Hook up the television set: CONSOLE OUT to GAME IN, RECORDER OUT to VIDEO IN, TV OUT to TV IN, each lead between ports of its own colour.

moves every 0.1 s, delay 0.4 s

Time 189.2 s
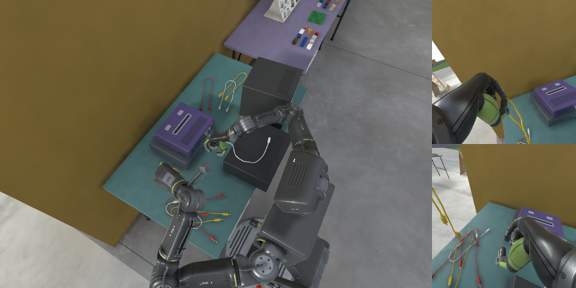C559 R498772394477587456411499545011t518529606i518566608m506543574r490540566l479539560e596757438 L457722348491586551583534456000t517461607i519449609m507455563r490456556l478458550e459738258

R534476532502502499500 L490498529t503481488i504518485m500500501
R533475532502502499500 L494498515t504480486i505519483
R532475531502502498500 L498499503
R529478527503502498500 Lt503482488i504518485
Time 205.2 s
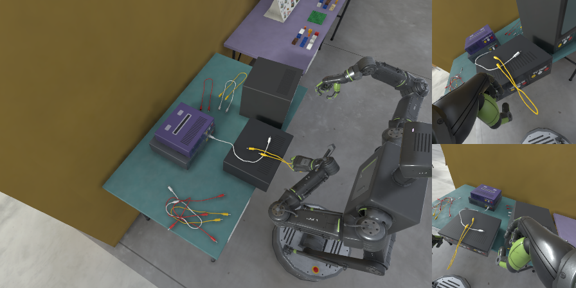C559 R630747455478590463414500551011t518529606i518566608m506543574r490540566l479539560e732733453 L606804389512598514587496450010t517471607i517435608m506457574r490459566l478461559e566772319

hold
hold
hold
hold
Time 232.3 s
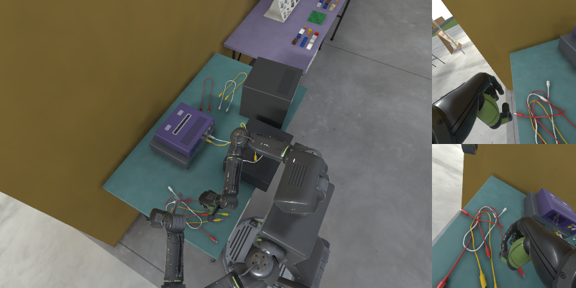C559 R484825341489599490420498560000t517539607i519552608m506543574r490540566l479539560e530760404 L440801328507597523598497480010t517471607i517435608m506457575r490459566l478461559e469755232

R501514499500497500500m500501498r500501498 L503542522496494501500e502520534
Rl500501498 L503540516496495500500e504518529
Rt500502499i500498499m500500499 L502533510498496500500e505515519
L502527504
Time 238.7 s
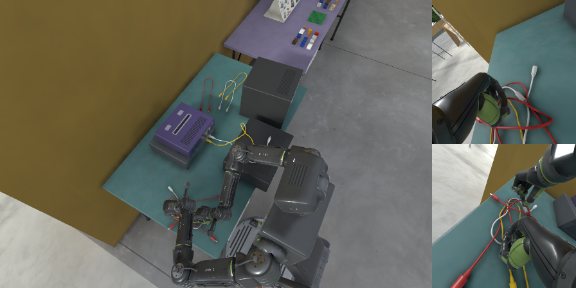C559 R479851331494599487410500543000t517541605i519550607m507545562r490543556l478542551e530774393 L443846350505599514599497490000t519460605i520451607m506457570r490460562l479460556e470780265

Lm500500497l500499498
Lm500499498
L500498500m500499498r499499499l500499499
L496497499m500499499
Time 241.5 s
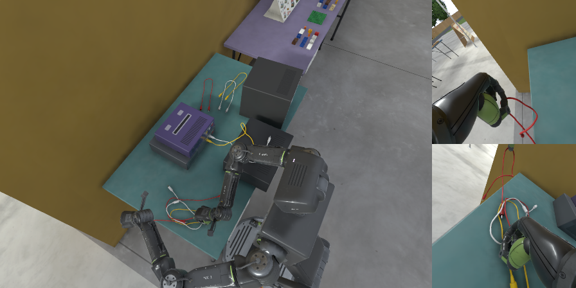C559 R479851331494599487410500543000t517541605i519550607m507545562r490543556l478542551e530774393 L398824330501599517600499495000t519460606i520451607m506455563r489457556l478458551e464765256

hold
hold
hold
hold
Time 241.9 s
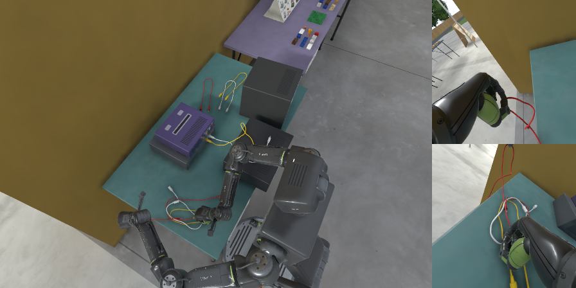C559 R479851331494599487410500543000t517541605i519550607m507545562r490543556l478542551e530774393 L396823329501599517600500496000t519460606i520451607m506455563r489457556l478458551e464764256

hold
L502499501
hold
hold
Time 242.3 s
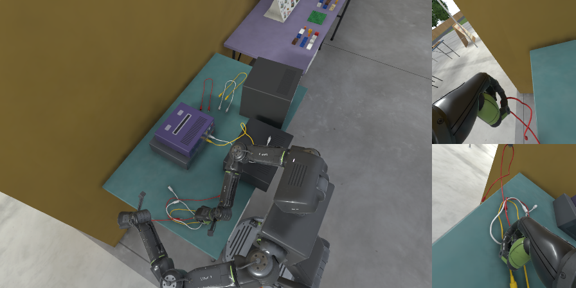C559 R479851331494599487410500543000t517541605i519550607m507545562r490543556l478542551e530774393 L396823329501599517600500496000t519460606i520451607m506455563r489457556l478458551e464764256

hold
hold
hold
hold
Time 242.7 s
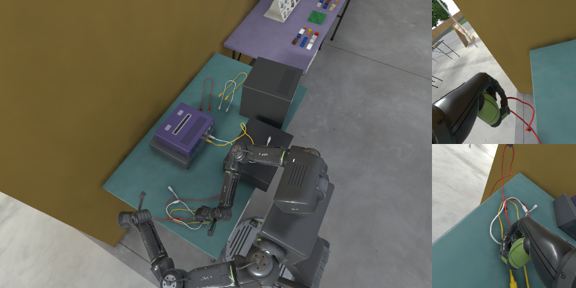C559 R479851331494599487410500543000t517541605i519550607m507545562r490543556l478542551e530774393 L396823329501599517600500496000t519460606i520451607m506455563r489457556l478458551e464764256

hold
hold
hold
hold
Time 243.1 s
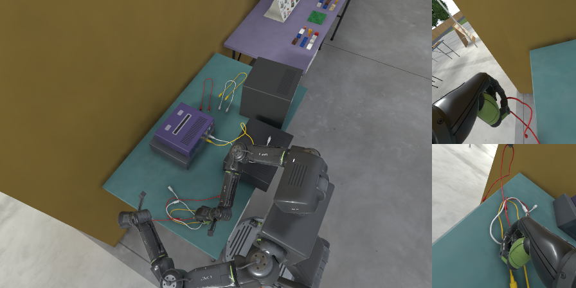C559 R479851331494599487410500543000t517541605i519550607m507545562r490543556l478542551e530774393 L396823329501599517600500496000t519460606i520451607m506455563r489457556l478458551e464764256

hold
hold
hold
hold
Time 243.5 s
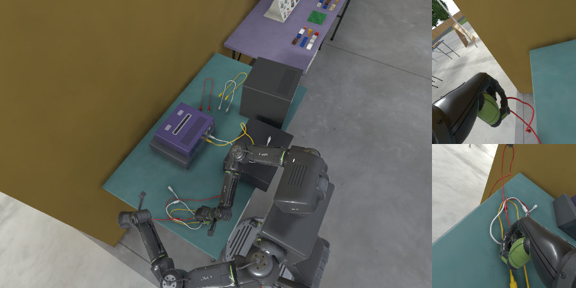C559 R479851331494599487410500543000t517541605i519550607m507545562r490543556l478542551e530774393 L396823329501599517600500496000t519460606i520451607m506455563r489457556l478458551e464764256

hold
hold
hold
hold
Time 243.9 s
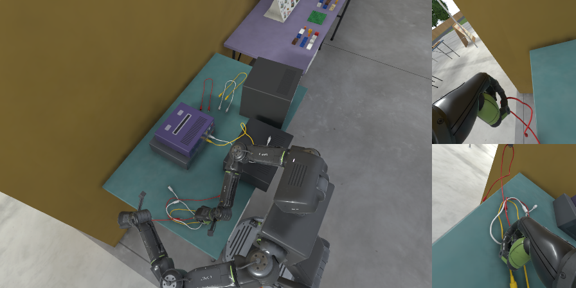C559 R479851331494599487410500543000t517541605i519550607m507545562r490543556l478542551e530774393 L396823329501599517600500496000t519460606i520451607m506455563r489457556l478458551e464764256

hold
hold
hold
hold
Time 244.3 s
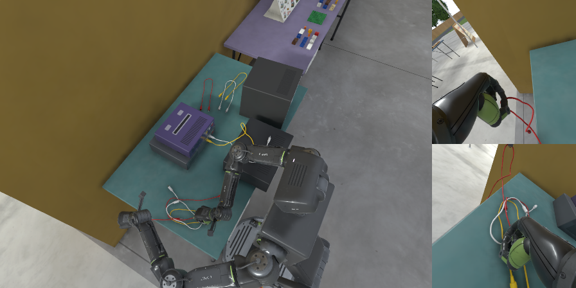C559 R479851331494599487410500543000t517541605i519550607m507545562r490543556l478542551e530774393 L396823329501599517600500496000t519460606i520451607m506455563r489457556l478458551e464764256

L496494498
L491488495501500500500
L487482492501500501500
L485479491
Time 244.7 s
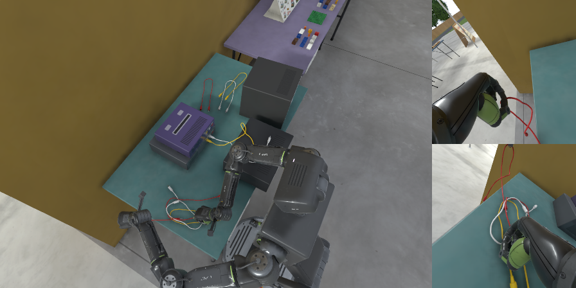C559 R479851331494599487410500543000t517541605i519550607m507545562r490543556l478542551e530774393 L396823329501599517600500496000t519460606i520451607m506455563r489457556l478458551e464764256

L485475490500500501500e496487500
L486472490501501501500e497486497
L488469489501501502500e498487494
L492468490501502503500e499488492
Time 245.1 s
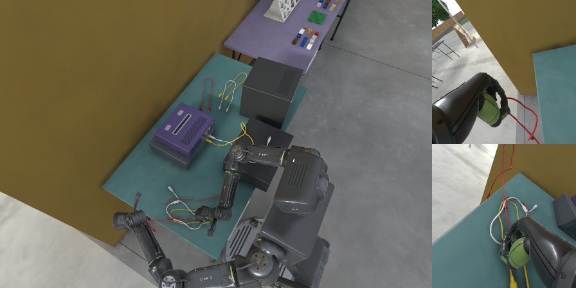C559 R479851331494599488410500543000t517541605i519550607m507545562r490543556l478542551e530774393 L390817326500598518600500496000t519460606i520451607m506455563r489457556l478458551e463761256

R502501500 L498466493501503503500e500487489
L504466494502503503500
L509467495502504503500
L512466496502505503500
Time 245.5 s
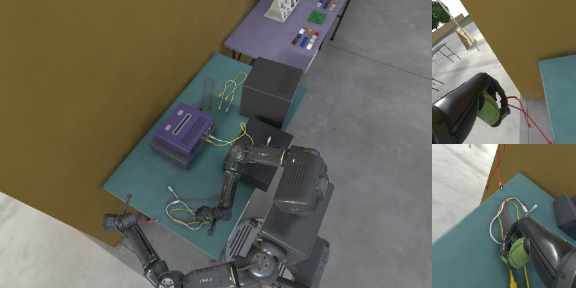C559 R479851331494599487410500543000t517541605i519550607m507545562r490543556l478542551e530774393 L385806322498598519600503495000t519460606i520451607m506455563r489457556l478458551e462756254

L514467497502505503500
L516468497503505502500
L517469497503506502500
L518469498503506502500
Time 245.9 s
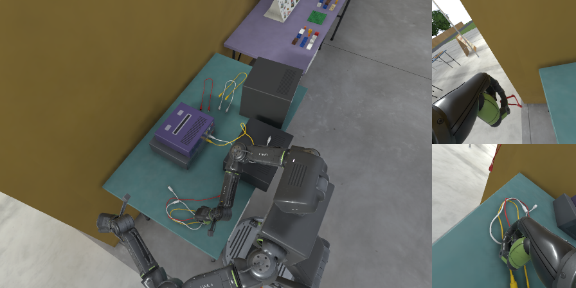C559 R479851331494599488410500543000t517541605i519550607m507545562r490543556l478542551e530774393 L387790320495597522599508488000t518460606i520451607m506455563r489457556l478458551e463750245

L519470499502506501500
L519469498502506501500
L518470498503506502500
L519471499503506502500e505490488
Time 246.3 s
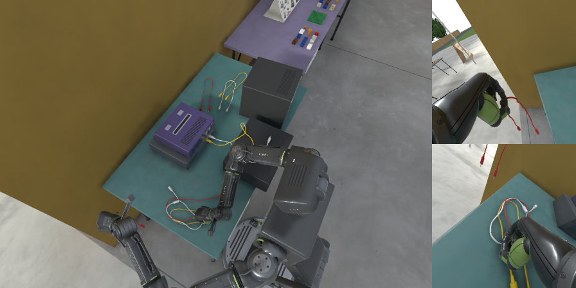C559 R479851331494599488410500543000t517541605i519550607m507545562r490543556l478542551e530774393 L394776318493596527597512481000t518460606i520451607m506455563r489457556l478458551e465747238

L519473499502506501500
L517474499502505501500
L514479499502504500500
L511483499502503500500
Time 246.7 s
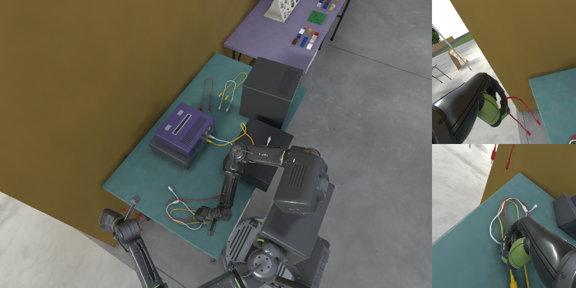C559 R479851331494599488410500543000t517541605i519550607m507545562r490543556l478542551e530774393 L400765318493595531595515473000t518460606i520451607m506455563r489457556l478458551e466745234

L507491500501502500500
hold
hold
hold
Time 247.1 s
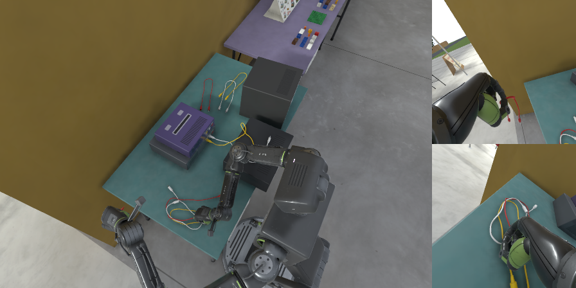C559 R479851331494599488410500543000t517541605i519550607m507545562r490543556l478542551e530774393 L406755317495594534593517468000t518460606i520451607m506455563r489457556l478458551e468741230

hold
hold
hold
L502498501
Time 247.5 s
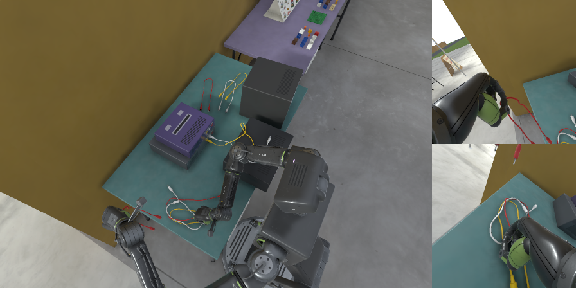C559 R479851331494599488410500543000t517541605i519550607m507545562r490543556l478542551e530774393 L407754317495594535593517467000t518460606i520451607m506455563r489457556l478458551e469741229

hold
hold
hold
hold
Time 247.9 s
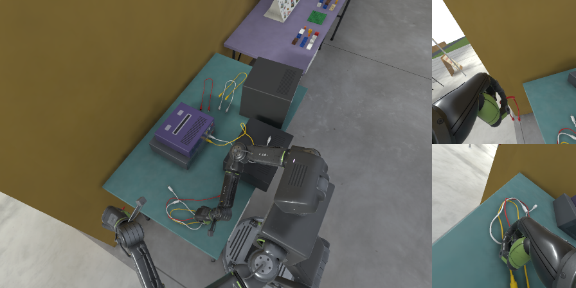C559 R479851331494599488410500543000t517541605i519550607m507545562r490543556l478542551e530774393 L407754317495594535593517467000t518460606i520451607m506455563r489457556l478458551e469741229

hold
hold
hold
hold
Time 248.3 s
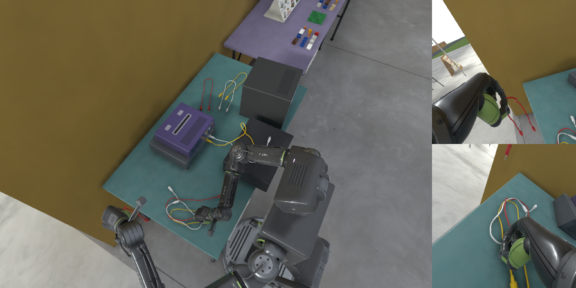C559 R479851331494599488410500543000t517541605i519550607m507545562r490543556l478542551e530774393 L407754317495594535593517467000t518460606i520451607m506455563r489457556l478458551e468741229

hold
hold
hold
hold
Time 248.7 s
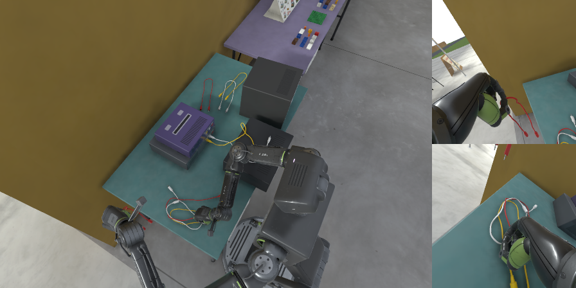C559 R479851331494599488410500543000t517541605i519550607m507545562r490543556l478542551e530774393 L407754317495594535593517467000t518460606i520451607m506455563r489457556l478458551e468741229

hold
hold
hold
hold
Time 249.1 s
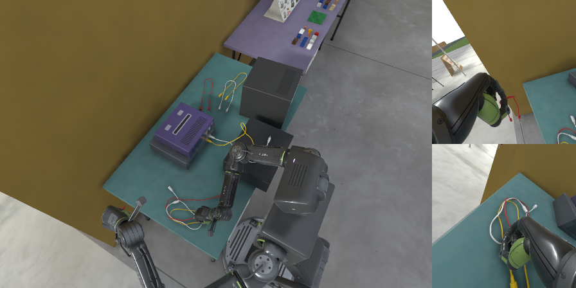C559 R479851331494599488410500543000t517541605i519550607m507545562r490543556l478542551e530774393 L407754317495594535593517467000t518460606i520451607m506455563r489457556l478458551e468741229

hold
hold
hold
hold
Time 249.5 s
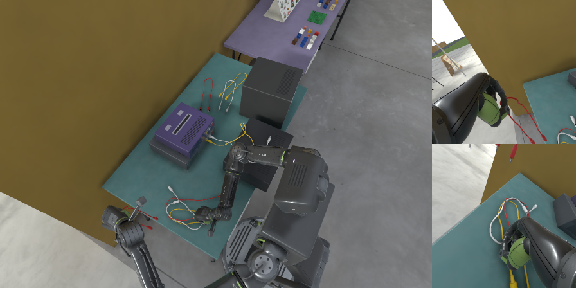C559 R479851331494599488410500543000t517541605i519550607m507545562r490543556l478542551e530774393 L407754317495594535593517467000t518460606i520451607m506455563r489457556l478458551e468741229

hold
hold
hold
hold
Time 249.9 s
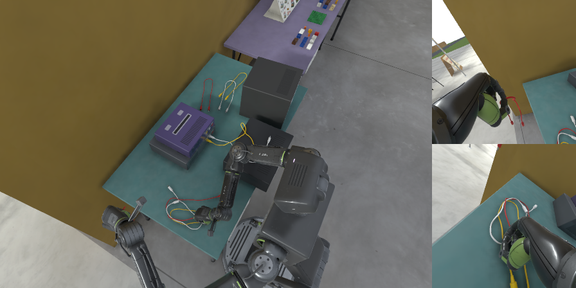C559 R479851331494599488410500543000t517541605i519550607m507545562r490543556l478542551e530774393 L407754317495594535593517467000t518460606i520451607m506455563r489457556l478458551e468741229

hold
hold
hold
hold
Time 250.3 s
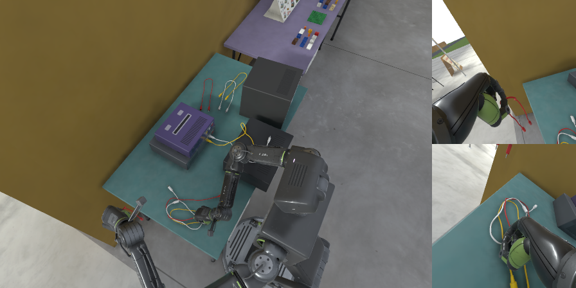C559 R479851331494599488410500543000t517541605i519550607m507545562r490543556l478542551e530774393 L407754317495594535593517467000t518460606i520451607m506455563r489457556l478458551e468741229

hold
hold
hold
hold
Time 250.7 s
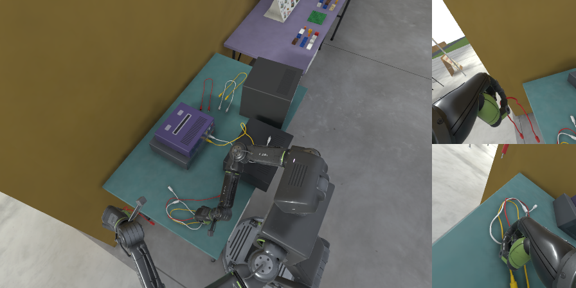C559 R479851331494599488410500543000t517541605i519550607m507545562r490543556l478542551e530774393 L407754317495594535593517467000t518460606i520451607m506455563r489457556l478458551e468741229

hold
hold
hold
hold
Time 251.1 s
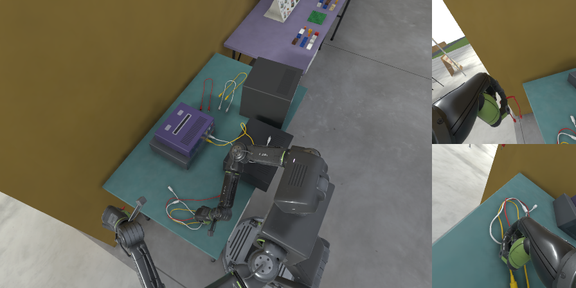C559 R479851331494599488410500543000t517541605i519550607m507545562r490543556l478542551e530774393 L407754317495594535593517467000t518460606i520451607m506455563r489457556l478458551e468741229

hold
hold
hold
hold
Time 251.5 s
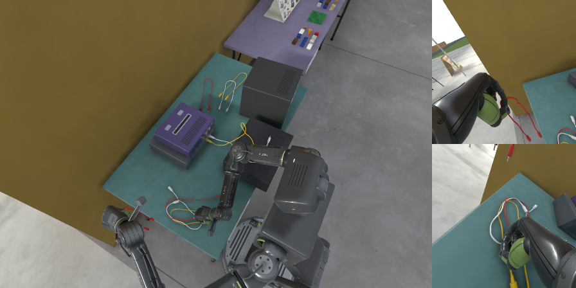C559 R479851331494599488410500543000t517541605i519550607m507545562r490543556l478542551e530774393 L407754317495594535593517467000t518460606i520451607m506455563r489457556l478458551e468741229

hold
hold
hold
hold
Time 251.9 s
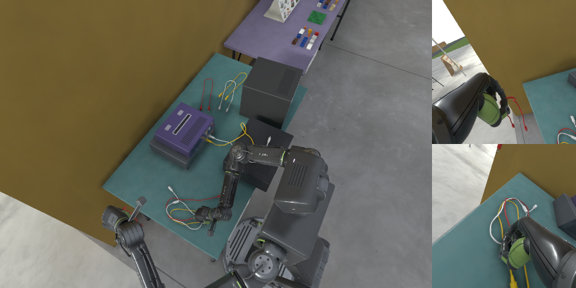C559 R479851331494599488410500543000t517541605i519550607m507545562r490543556l478542551e530774393 L407754317495594535593517467000t518460606i520451607m506455563r489457556l478458551e468741229

hold
hold
hold
hold
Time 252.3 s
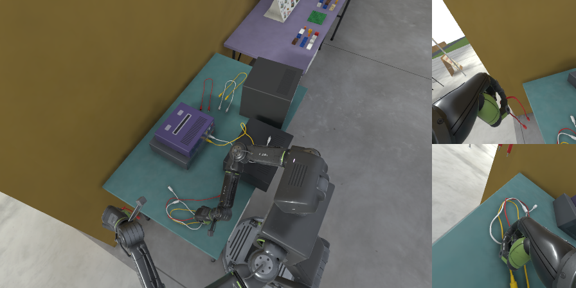C559 R479851331494599488410500543000t517541605i519550607m507545562r490543556l478542551e530774393 L407754317495594535593517467000t518460606i520451607m506455563r489457556l478458551e468741229

hold
hold
hold
hold
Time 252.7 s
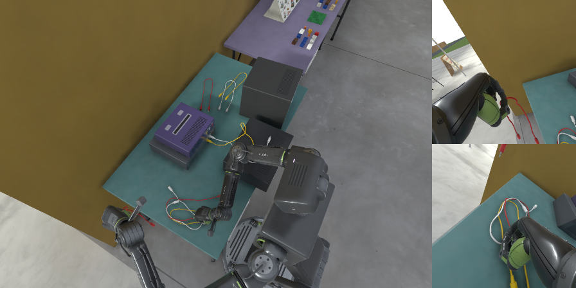C559 R479851331494599488410500543000t517541605i519550607m507545562r490543556l478542551e530774393 L407754317495594535593517467000t518460606i520451607m506455563r489457556l478458551e468741229

hold
hold
hold
hold
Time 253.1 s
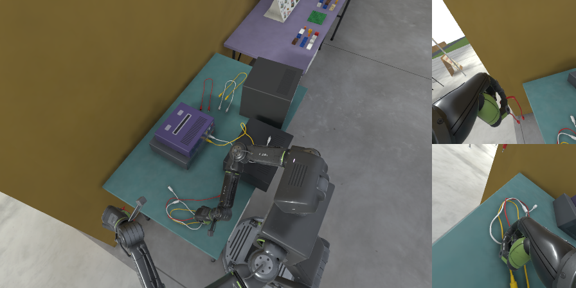C559 R479851331494599488410500543000t517541605i519550607m507545562r490543556l478542551e530774393 L407754317495594535593517467000t518460606i520451607m506455563r489457556l478458551e468741229

hold
R505485507499499501500t503514491i503486490m500500501
R509468515498498501500t502504497i501497496m500500504r500499504l500500502
R513461524496497501500t501492502i499511500m500499509r501497506l501497505e509474537
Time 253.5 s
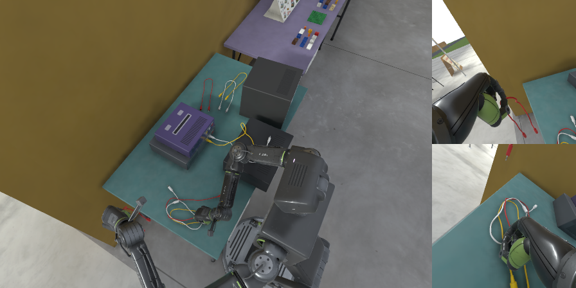C559 R479851331494599488410500543000t517541605i519550607m507545562r490543556l478542551e530774393 L407754317495594535593517467000t518460606i520451607m506455563r489457556l478458551e468741229

R518462532496496501500t500489501i498515501m500499506r500499505l501497507e515470543
R520463535496497501500r500500502e522472544
R520464535497497501500t500493501m499500504r500500502l500500504e527473542
R520465535497497501500r500500502e531470540
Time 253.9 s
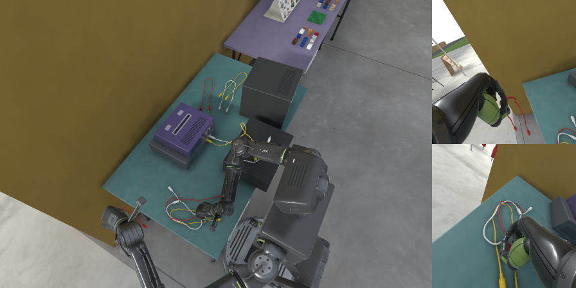C559 R481843335493599485409500541000t517541605i520551607m507544565r490542558l478542552e531771398 L407754317495594535593517467000t518460606i520451607m506455563r489457556l478458551e468741229

R520465536497498501500t500498500r500500502e535468537 L501497499
R520465536498498500500r500500502 L501486500
R520465536498497500500 L502472502
R520465536497497501500 L503460506500498500500
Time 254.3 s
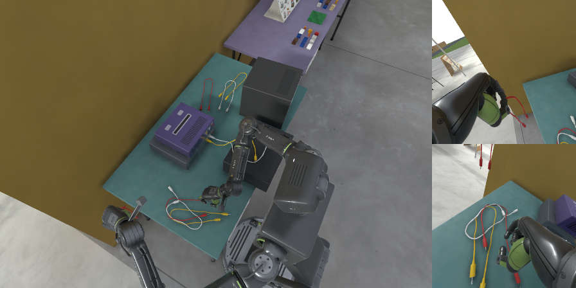C559 R491825352492597479407500536010t518529607i518565608m506543573r490541563l478539559e544755422 L407754317495594535593517467000t518460606i520451607m506455563r489457556l478458551e469741229

R520465537497498501500r500499501 L503455511499496500500
R520465536498498500500e556470517 L504463525498493499500e487477534
R520465536498498500500e558472511 L504474539498490498500e487477542
R518469532498498500500e556480507 L504486547499490498500
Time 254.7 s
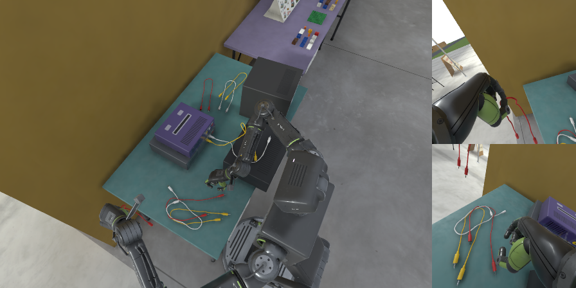C559 R498811366491597476405500533011t517529606i518565608m506543574r490541565l478539560e558745432 L407746318495593535593517467000t518460606i520451607m506455563r489457556l478458551e468739231

R515472529498498500500 L505493551499491499500
R514475526498498500500 L505497550498491499500
R514474525 L505496549499491499500
R514475524498499500500 L504493542499491499500
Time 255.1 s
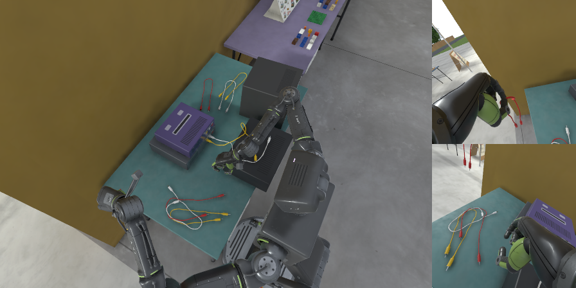C559 R508795383491596472404499530011t517529606i518565608m506543574r490540566l478539560e590731441 L409732333493594532597514479000t518460606i520451607m506455563r489457556l478458551e462728250

R514475523498498500500 L504491533499493499500
R514475524499498500500 L503494517500496500500
R514475524499498500500
R514473525498498500500
